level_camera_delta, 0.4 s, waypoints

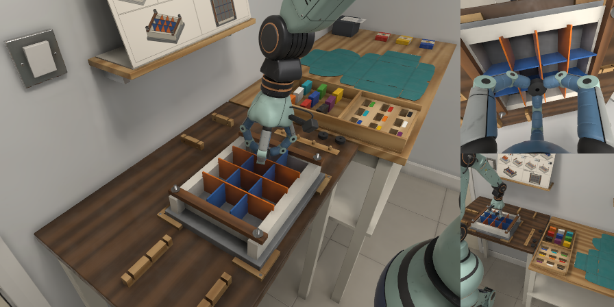R 64 429 545, -12 99 -8, -95 -14 -28, 24, tips 0 -21 132, 17 9 132, -17 10 132. Base. Camera 554, -1 61 79, 100 2 0

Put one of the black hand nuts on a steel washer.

R484511370498465502486t500505498i492496496m509496495 B500500500
